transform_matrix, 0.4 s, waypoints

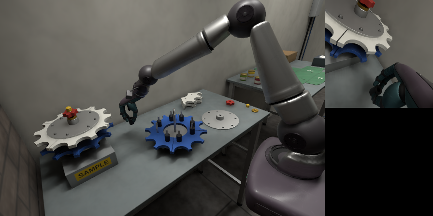R 655 109 969, 0 0 -100, 97 23 0, 14, tips 15 31 124, 23 60 125, 6 61 125, -10 42 56, -22 41 51. Base. Camera 112 516 1374, 57 -67 -48, -79 -61 -8
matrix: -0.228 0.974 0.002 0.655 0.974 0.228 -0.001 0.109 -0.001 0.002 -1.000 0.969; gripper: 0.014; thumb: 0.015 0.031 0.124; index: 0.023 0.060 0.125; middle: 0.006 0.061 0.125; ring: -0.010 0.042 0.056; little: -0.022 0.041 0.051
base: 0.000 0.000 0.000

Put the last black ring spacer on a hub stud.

matrix: -0.424 0.906 -0.003 0.556 0.906 0.424 -0.002 0.075 -0.001 -0.004 -1.000 1.002; gripper: 0.000; thumb: 0.016 0.046 0.119; index: 0.022 0.052 0.122; middle: 0.005 0.051 0.121; ring: -0.011 0.043 0.056; little: -0.022 0.042 0.051
